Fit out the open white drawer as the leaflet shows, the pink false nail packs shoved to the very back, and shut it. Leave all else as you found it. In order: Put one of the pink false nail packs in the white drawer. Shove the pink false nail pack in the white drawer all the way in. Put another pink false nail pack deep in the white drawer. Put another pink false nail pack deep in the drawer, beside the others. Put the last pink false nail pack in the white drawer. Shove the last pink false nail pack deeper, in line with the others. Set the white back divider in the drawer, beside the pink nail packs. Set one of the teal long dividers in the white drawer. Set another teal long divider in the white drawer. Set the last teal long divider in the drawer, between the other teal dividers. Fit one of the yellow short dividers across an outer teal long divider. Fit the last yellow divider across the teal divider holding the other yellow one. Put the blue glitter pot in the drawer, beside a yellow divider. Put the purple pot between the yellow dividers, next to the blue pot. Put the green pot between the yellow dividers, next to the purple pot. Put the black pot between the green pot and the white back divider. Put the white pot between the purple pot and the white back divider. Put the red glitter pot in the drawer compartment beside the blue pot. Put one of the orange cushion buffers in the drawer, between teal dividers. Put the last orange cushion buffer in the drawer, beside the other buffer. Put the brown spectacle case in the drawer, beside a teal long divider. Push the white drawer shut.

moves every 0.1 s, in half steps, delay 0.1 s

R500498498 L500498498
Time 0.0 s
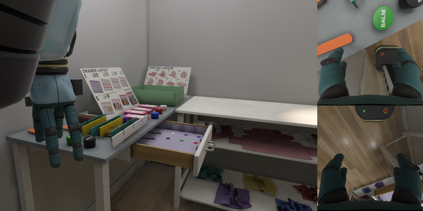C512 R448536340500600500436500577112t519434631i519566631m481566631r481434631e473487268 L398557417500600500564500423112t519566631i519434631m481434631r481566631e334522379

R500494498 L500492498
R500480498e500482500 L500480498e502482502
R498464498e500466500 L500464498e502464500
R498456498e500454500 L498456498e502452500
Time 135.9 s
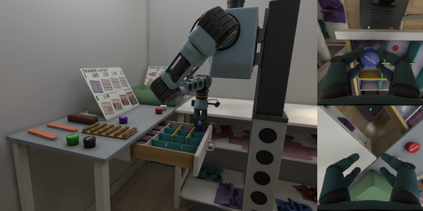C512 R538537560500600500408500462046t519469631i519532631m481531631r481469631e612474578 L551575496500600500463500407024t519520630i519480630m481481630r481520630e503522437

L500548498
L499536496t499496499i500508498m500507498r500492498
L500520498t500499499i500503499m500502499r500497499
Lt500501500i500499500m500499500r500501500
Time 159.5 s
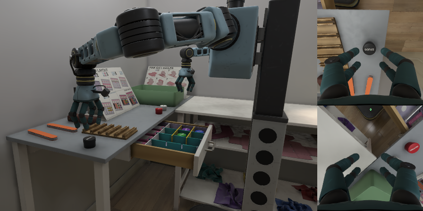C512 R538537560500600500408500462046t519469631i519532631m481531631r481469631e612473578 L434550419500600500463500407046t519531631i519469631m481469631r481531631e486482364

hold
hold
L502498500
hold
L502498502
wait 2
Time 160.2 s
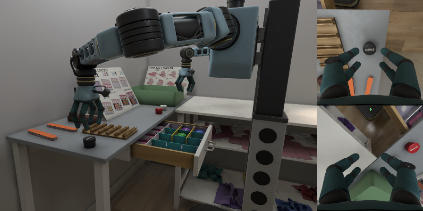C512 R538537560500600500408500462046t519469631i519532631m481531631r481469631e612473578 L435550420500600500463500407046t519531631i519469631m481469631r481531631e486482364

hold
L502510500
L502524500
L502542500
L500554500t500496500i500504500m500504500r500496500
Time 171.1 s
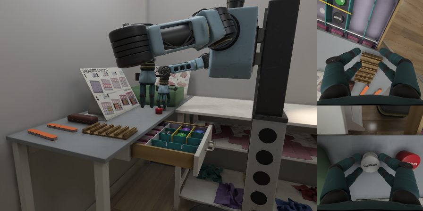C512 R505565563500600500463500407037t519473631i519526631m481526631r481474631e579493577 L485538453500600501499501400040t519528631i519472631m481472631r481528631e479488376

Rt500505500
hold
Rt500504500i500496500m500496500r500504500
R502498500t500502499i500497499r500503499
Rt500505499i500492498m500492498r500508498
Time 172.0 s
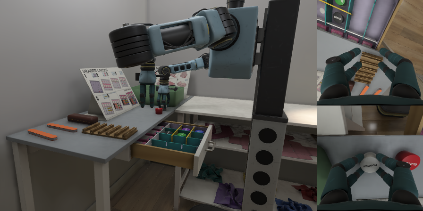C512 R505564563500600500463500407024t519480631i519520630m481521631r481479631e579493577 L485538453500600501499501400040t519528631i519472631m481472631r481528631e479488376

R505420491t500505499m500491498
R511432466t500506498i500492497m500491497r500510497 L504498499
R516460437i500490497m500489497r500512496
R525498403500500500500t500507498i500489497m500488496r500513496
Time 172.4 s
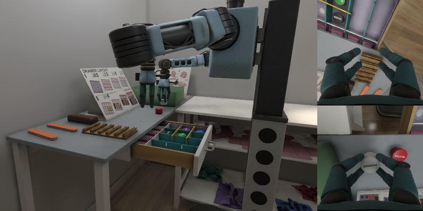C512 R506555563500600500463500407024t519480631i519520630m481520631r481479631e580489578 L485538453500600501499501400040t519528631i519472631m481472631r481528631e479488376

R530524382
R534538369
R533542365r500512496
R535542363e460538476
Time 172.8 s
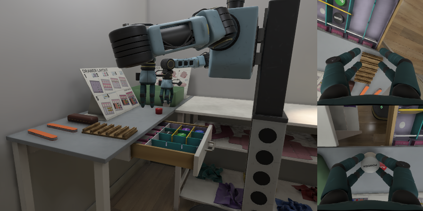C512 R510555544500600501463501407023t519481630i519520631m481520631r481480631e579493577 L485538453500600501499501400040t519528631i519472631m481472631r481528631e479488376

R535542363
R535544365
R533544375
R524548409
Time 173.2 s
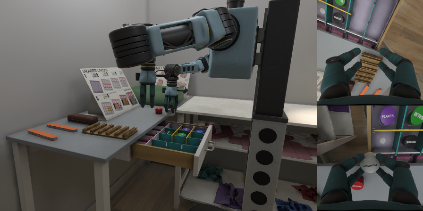C512 R515563521500600501463501407023t519481630i519520631m481520631r481480631e571500572 L485538453500600501499501400040t519528631i519472631m481472631r481528631e479488376

R514548449
R507536481 L502500500
hold
hold
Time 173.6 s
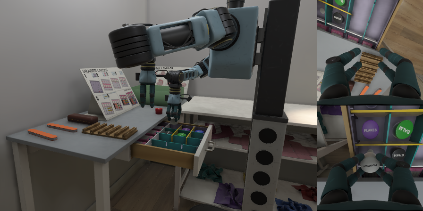C512 R518570509500600501463501407023t519481630i519520631m481520631r481480631e567506567 L485538452500600501499501400040t519528631i519472631m481472631r481528631e479488376

hold
R502500500
hold
R502508500
R500522500
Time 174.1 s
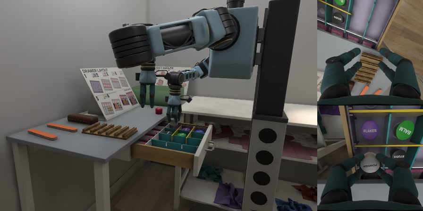C512 R518571509500600500463500407023t519481630i519520631m481520631r481480631e567507567 L485538452500600501499501400040t519528631i519472631m481472631r481528631e479488376

R500540500
R500552500
R502552500
R502544502
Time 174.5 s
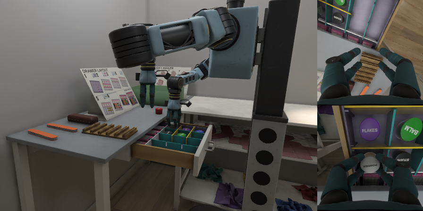C512 R518578509500600500463500407023t519481630i519520631m481520631r481480631e568508566 L485538452500600501499501400040t519528631i519472631m481472631r481528631e479488376

R504530499t500503499i500494498m500494498r500506498
Rt500501500i500501500m500501500r500501500
Rt500498500i500502500m500502500r500498500
Rt500497500i500503500m500503500r500497500
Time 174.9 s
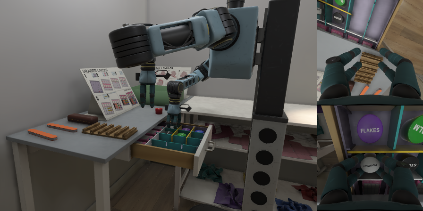C512 R518583509500600500463500407025t519480631i519521631m481522631r481479631e568510564 L485538453500600501499501400040t519528631i519472631m481472631r481528631e479488376

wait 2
Rt500499500i500501500
Rt500499500i500501500
Rt500498500i500501500m500501500r500499500
hold
Ri500501500
hold
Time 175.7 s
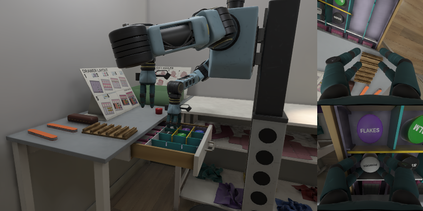C512 R518583509500600500463500407033t519475630i519524631m481524631r481476631e568511564 L485538453500600501499501400040t519528631i519472631m481472631r481528631e479488376

R502498500
R500484500
R499466504t500494500i500507500m500507500r500493500
R491444518
R478430538
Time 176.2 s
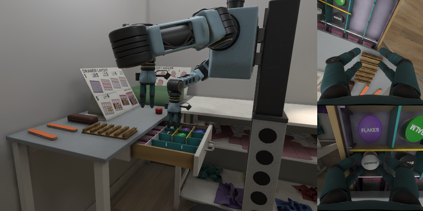C512 R518580510500600500463500407038t519473631i519527631m481527631r481473631e568510565 L485538452500600501499501400040t519528631i519472631m481472631r481528631e479488376

R464422564
R449418585
R443418598
R439418603
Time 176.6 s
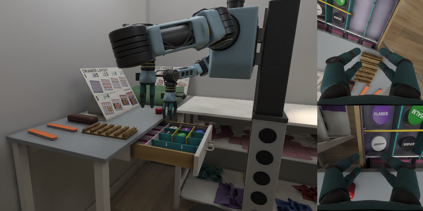C512 R511567521500600500463500407045t519470630i519531631m481531631r481469631e569503569 L485538453500600501499501400040t519528631i519472631m481472631r481528631e479488376

R441420600
R444424594e490454516
R455440576
R468456554
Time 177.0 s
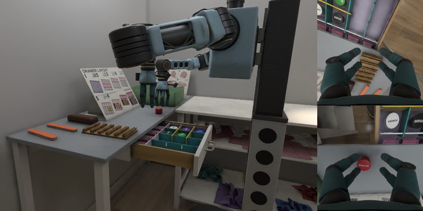C512 R501554537500600500463500407045t519469630i519531631m481531631r481469631e569495573 L485538453500600501499501400040t519528631i519472631m481472631r481528631e479488376

R484476529
hold
R500496502
hold
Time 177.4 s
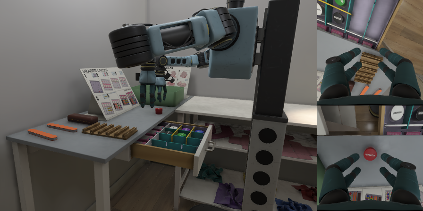C512 R498550543500600500463500407045t519469630i519531631m481531631r481469631e568492574 L485538453500600501499501400040t519528631i519472631m481472631r481528631e479488376

hold
hold
R502512500
R502526500
R502544498
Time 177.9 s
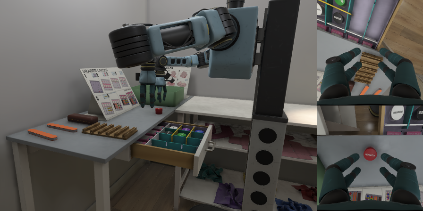C512 R498550543500600500463500407045t519469630i519531631m481531631r481469631e568492574 L485538453500600501499501400040t519528631i519472631m481472631r481528631e479488376

R500554498t500504500i500496500m500496500r500504500
R500556498t500502500
R502548500t500503500
R502540500t500502500i500496500m500496500r500504500
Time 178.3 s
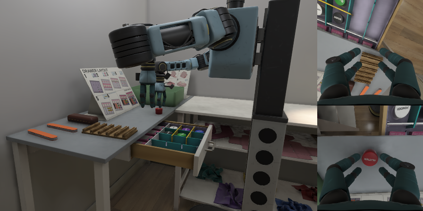C512 R498560543500600500463500407040t519472631i519528631m481528631r481472631e568495573 L485538453500600501499501400040t519528631i519472631m481472631r481528631e479488376

R502532500t500504500i500496500m500496500r500504500
R502520500t500504500i500496500m500496500r500504500
Rt500504500i500496500m500496500r500504500
Rt500504500i500496500m500496500r500504500
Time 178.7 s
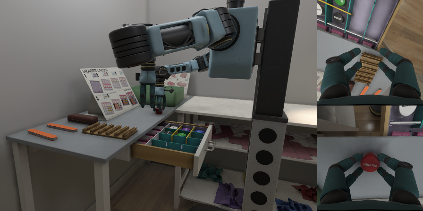C512 R498565543500600500463500407032t519476630i519524631m481524631r481476631e568497572 L485538453500600501499501400040t519528631i519472631m481472631r481528631e479488376

Rt500504500i500496500m500496500r500504500
Rt500499500i500500501m500500501r500500501
Rt500502500i500495499m500495499r500505499
Rt500505499i500490497m500490497r500510497
R502496500t500508498i500487496m500487496r500513496
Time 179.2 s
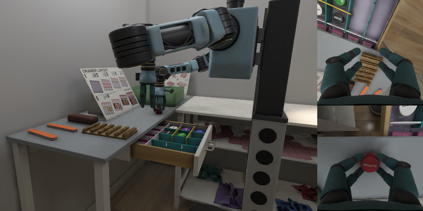C512 R498565543500600500463500407028t519478631i519522631m481522631r481478631e568498572 L485538453500600501499501400040t519528631i519472631m481472631r481528631e479488376

R502482500i500489496m500489496
R502464498
R507448493
R515442479
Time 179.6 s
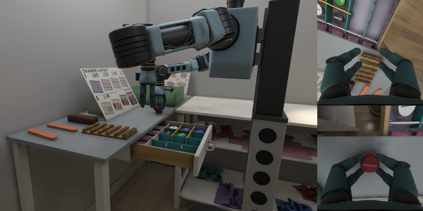C512 R498562543500600500463500407023t519480630i519519630m481519630r481479631e568497572 L485538453500600501499501400040t519528631i519472631m481472631r481528631e479488376

R537462450
R558490418
R576516393e505518493
R582528382e498524488
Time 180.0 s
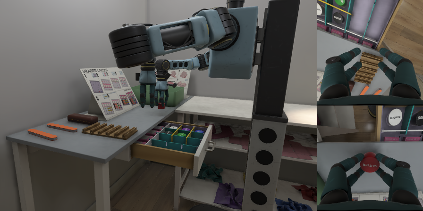C512 R503556536500600500463500407023t519480630i519519630m481519630r481479631e569496573 L485538453500600501499501400040t519528631i519472631m481472631r481528631e479488376

R586532377
R586532377
R586532377
R586532377
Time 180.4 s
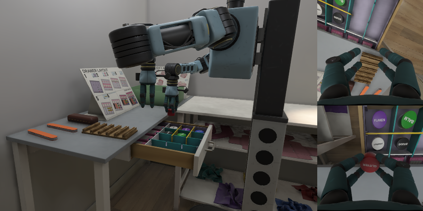C512 R516561516499600501463501407023t519480630i519519630m481519630r481479631e569501571 L485538453500600501499501400040t519528631i519472631m481472631r481528631e479488376

R586532377
R586532377
R584530381
R579528388
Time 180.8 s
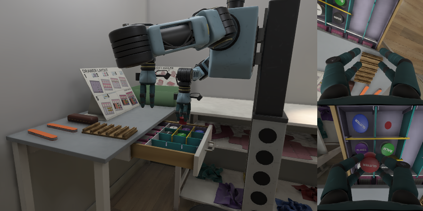C512 R530567495500600501463500407023t519480630i519519630m481519630r481479631e564510563 L485538453500600501499501400040t519528631i519472631m481472631r481528631e479488376

R563522409
R546516434
R527508463
hold
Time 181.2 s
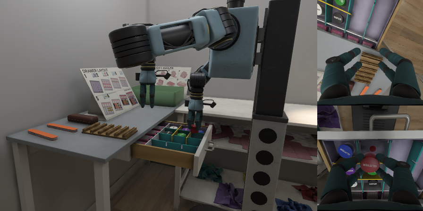C512 R541571478500600501463500407023t519480630i519519630m481519630r481479631e561519552 L485538452500600501499501400040t519528631i519472631m481472631r481528631e479488376

hold
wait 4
R502500502
hold
hold
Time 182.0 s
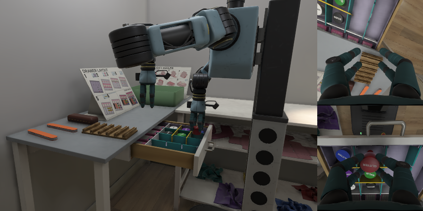C512 R543571476500600500463500407023t519480630i519519630m481519630r481479631e561520550 L485538452500600501499501400040t519528631i519472631m481472631r481528631e479488376

hold
R502516500
R502532498
R502548500
R502554500
